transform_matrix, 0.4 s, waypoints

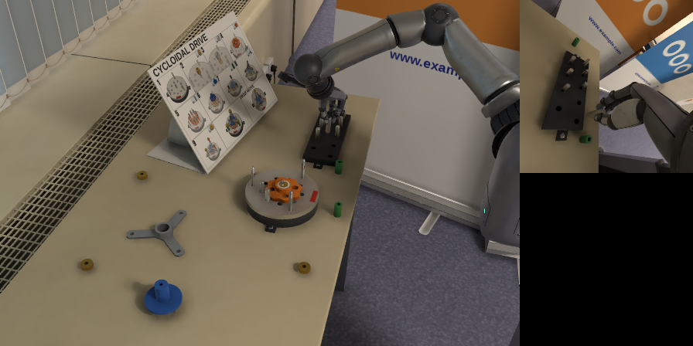R 486 -304 132, 1 0 -100, -54 -84 0, 4, tips 12 31 105, 20 47 106, 5 48 105, -8 34 50. Base. Camera 306 917 903, 22 -76 -61, -96 -28 0
matrix: 0.839 -0.544 0.007 0.486 -0.544 -0.839 -0.002 -0.304 0.007 -0.002 -1.000 0.132; gripper: 0.004; thumb: 0.012 0.031 0.105; index: 0.020 0.047 0.106; middle: 0.005 0.048 0.105; ring: -0.008 0.034 0.050
base: 0.000 0.000 0.000

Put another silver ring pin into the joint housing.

matrix: 0.956 -0.293 -0.001 0.511 -0.293 -0.956 -0.004 -0.197 0.000 0.004 -1.000 0.154; gripper: 0.000; thumb: 0.013 0.040 0.102; index: 0.019 0.042 0.104; middle: 0.005 0.044 0.104; ring: -0.008 0.035 0.048
